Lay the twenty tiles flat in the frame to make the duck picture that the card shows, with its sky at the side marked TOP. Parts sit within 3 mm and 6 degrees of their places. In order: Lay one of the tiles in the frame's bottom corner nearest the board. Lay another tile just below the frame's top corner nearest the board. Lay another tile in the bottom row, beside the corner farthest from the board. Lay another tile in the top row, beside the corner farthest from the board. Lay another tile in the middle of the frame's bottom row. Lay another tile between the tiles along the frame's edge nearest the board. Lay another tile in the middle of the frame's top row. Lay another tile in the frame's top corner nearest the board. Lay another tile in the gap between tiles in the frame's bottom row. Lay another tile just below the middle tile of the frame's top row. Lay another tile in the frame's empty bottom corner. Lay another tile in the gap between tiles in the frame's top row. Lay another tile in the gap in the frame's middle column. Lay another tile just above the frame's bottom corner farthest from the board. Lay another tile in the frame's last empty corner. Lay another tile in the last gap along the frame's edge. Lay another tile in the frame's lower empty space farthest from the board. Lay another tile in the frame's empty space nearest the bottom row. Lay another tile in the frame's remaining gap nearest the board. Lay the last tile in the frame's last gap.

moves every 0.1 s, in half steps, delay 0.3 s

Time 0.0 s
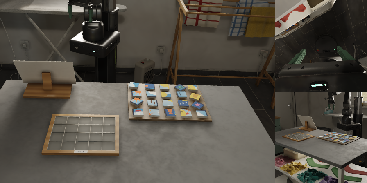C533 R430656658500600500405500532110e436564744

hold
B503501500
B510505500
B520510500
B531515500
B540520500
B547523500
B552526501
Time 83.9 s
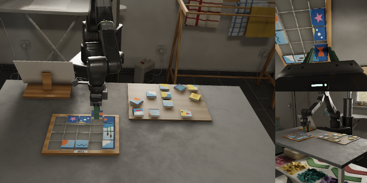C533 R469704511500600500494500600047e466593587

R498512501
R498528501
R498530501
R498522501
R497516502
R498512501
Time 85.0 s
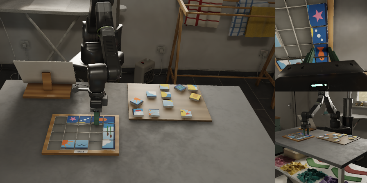C533 R470712511500600500494500600047e467597584

R500498503500500500508
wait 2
R498490501
R498474501
R505458509
R515452519
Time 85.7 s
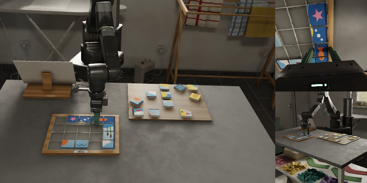C533 R470712511500600500494500600055e467597584

R537456537
R561462559
R579472578
R585482586
R587492589
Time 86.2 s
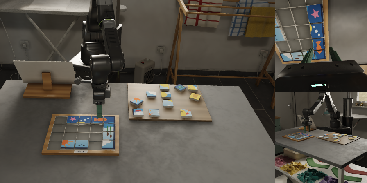C533 R472704513500600500494500600055e468591591

R590496590
R590498590
R589498588
R589498588500502500500
R589498588
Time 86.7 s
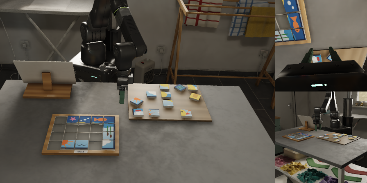C533 R497699537500600500494500600055e477582607

R589500588
R589502588
R589506588
R589512588
R581518581
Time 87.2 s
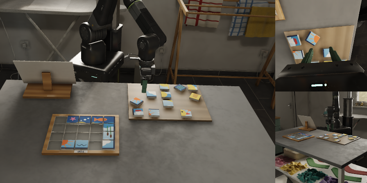C533 R522699561499600499495501600055e486579620

R567522567
R546520546
R523514523
R509506508
R501502502
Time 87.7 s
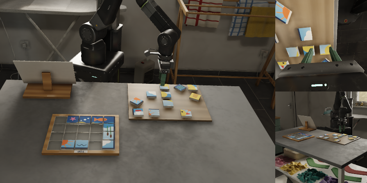C533 R545703583499600499495501600055e497580630

hold
hold
hold
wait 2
R496500498
hold
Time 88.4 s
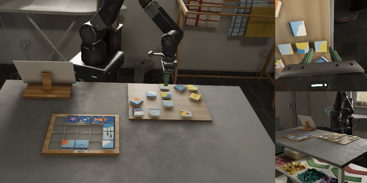C533 R548705586500600500495500600055e499582631

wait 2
R500514500
R499530498502502499500
R497532500
R497524500500500500488
R498512501
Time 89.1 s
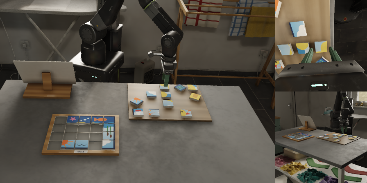C533 R548706586500600500495500600055e500582630

R498504501
hold
hold
hold
hold
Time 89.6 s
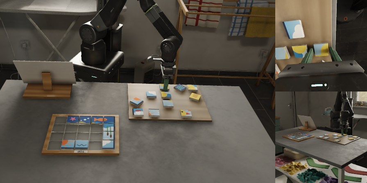C533 R548712586500600500495500600053e503585628

R498498501499500498495
hold
hold
hold
R497480500
R496460498
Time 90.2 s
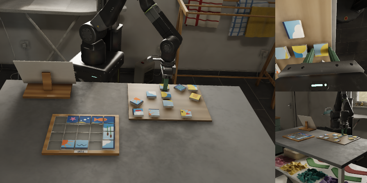C533 R548712586500600500495500600047e503584629

R489454489500496500500
R475456474500488500500
R455462449500476500500
R435470426500468500500
R422482413501462502500
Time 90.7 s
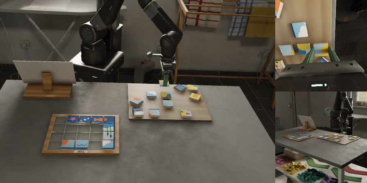C533 R546704584500600500493500600047e499582630

R416490408500458500500
R415496407498458501500
R416498405498458501500
R418500407498458501500
R416500408500458500500
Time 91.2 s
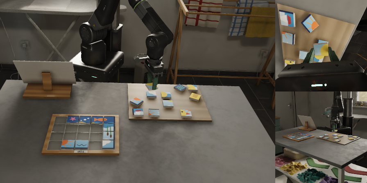C533 R527699562501600501460500592047e489579622

R416498408500458500500
R415498407498456501500
R416498408498456501500
R416500408498458501500
R416498408499458498500
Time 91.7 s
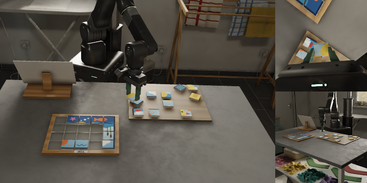C533 R505699537500600501428500569047e481583607

R417498410500458500500
R416500408498458501500
R418502407498458501500
R417506410497458500500
R420514413497458500500
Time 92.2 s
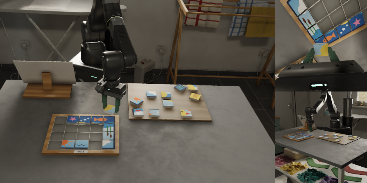C533 R482699511500600501407500536047e472592591

R431518424500464500500
R446518441500472500500
R467512465498482501500
R483508485
hold
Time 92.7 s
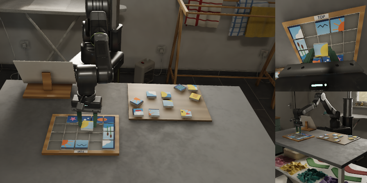C533 R461703487500600501400500500047e463607574

hold
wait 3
R501496504
hold
hold
hold
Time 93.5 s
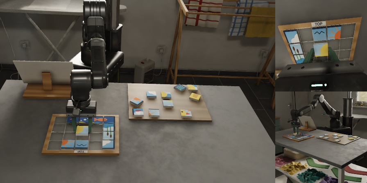C533 R458705484500600500400500494047e461612570

R498512504
R498526504
R500530503500498500500
R500524503
R500516503
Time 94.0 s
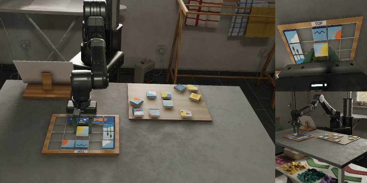C533 R458706484500600500400500494047e461612570

R497510502
R497504502
hold
R500498503
hold
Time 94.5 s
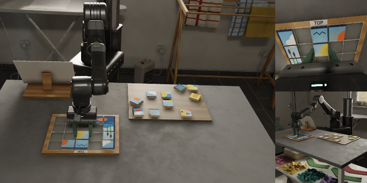C533 R458712484500600500400500494047e461614569

R500498503499500498510
R500498503499500498508
hold
hold
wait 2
R498494501
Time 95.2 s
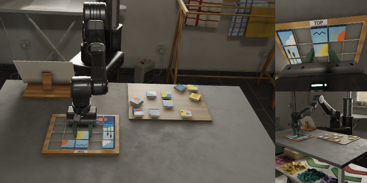C533 R458712484500600500400500494047e461614569

R498482501
R501466504
R509454515500498500500
R524452527500496500500
R550458548500490500500
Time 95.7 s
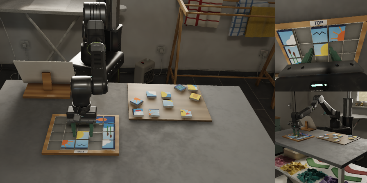C533 R458711484500600500400500494055e461614569

R573466568500486500500
R587478582500484500500
R590488587500484500500
R590494587500484500500
R590496587502482499500
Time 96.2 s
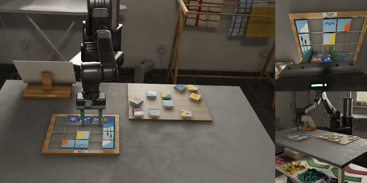C533 R469700494500600500401500487055e466602578

R592498588502482499500
R592498588500482500500
R590498587500484500500
R590498587502484499500
R590498587502482499500
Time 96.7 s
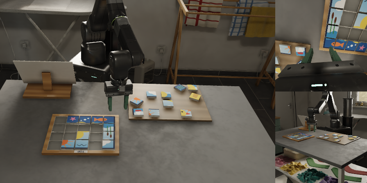C533 R494699517500600500404500471055e477591594

R592498588500482500500
R592498588500482500500
R590498587502484499500
R590498587502484499500
R592500586500482500500
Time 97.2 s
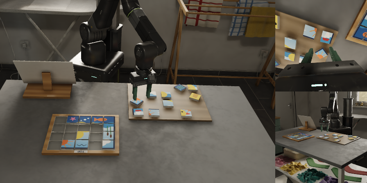C533 R519699540500600500410499456055e487585608

R592502586500482500500
R590504587502482499500
R590508587502484499500
R588514584500484497500
R575520571500486497500
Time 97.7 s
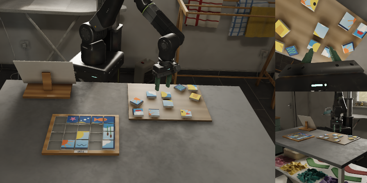C533 R545699564499600500419499442055e497584621

R559522556500488500500
R536516533500492500500
R515510516
R501504504
hold
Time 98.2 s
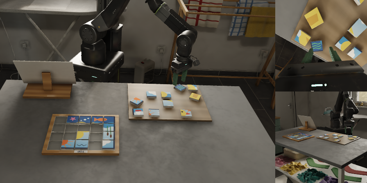C533 R565703583500600500427500432055e509588630

hold
hold
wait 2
R498500497
hold
hold
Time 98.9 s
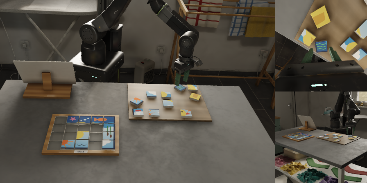C533 R569705586500600500429500430055e510589631

hold
R497514502
R497530502500498500500
R497532502
R498524501500500500488
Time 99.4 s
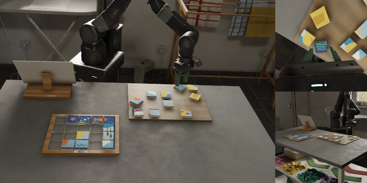C533 R569705586500600500429500430055e510589630

R497512500
R499504498
hold
hold
hold
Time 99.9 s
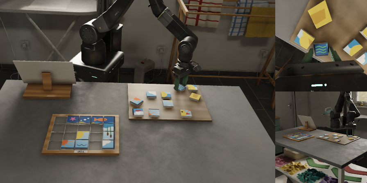C533 R568712586500600500429499429050e513592629

R498498501500500500495
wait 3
R497480500
R496460498
R485452494502496499500
R468456485500494500500
R441464467500490500500
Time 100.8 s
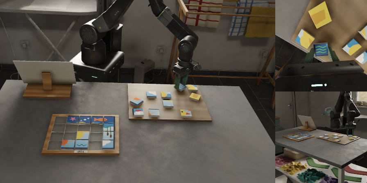C533 R568709586500600500429500429047e513591629

R415470452500486500500
R399480445500484500500
R393490441500482500500
R393496441500480500500
R393498441498482501500
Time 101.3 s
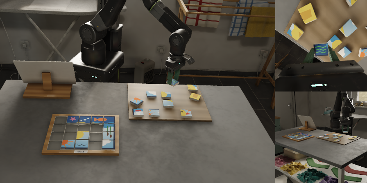C533 R554699578500600500436500423047e502584628

R393498441498482501500
R393500441498482501500
R392500440498482501500
R392498440500480500500
R393498441500480500500
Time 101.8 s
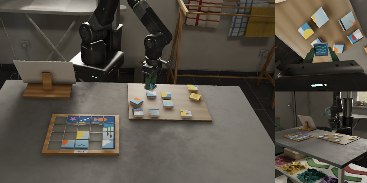C533 R525699562501600500451500413047e488579621

R393498441498482501500
R392500442500482503500
R392500442500482503500
R393498441498482501500
R395496440498482501500
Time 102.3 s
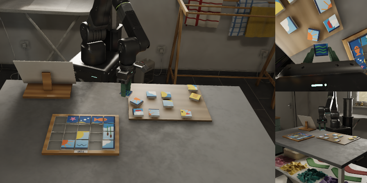C533 R496699545501600500467500406047e476579613

R395498443500482500500
R395500443500480500500
R393500441498480501500
R393502444498482501500
R393508444498482501500
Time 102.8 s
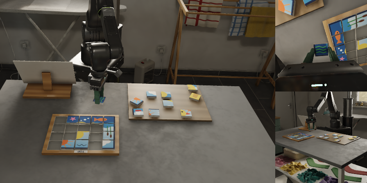C533 R467699529500600501484501401047e464582602

R396512444500482500500
R412516452500484500500
R431518463498488501500
R458514479
R481508492498496501500
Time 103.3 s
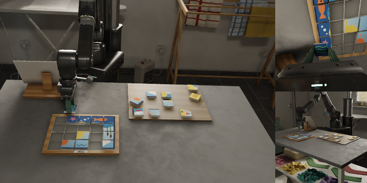C533 R438701513500600501501501400047e452589589

R494502499
hold
hold
hold
hold
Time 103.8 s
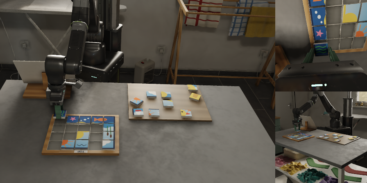C533 R430704508500600500507500400047e447594584

hold
R502498503
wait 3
R500512503
R500526503
R500530503
